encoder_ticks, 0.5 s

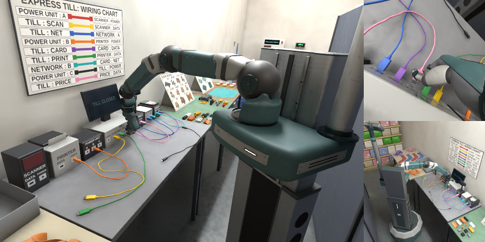R joints 71 79 47 54 168, 278 -646 844, 31 -51 -80, -42 68 -60, 0, tips 49 52 114, 21 52 122, 5 37 70. Torso joints 752. Base. Camera 529 449 1343, -44 -83 -36, -89 45 5
2852,2951,2586,2660,3955,0,49,52,114,21,52,122,5,37,70,752,0,0,2048

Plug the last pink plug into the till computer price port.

2852,2955,2584,2652,3960,0,44,53,114,21,50,122,5,37,70,752,0,0,2048
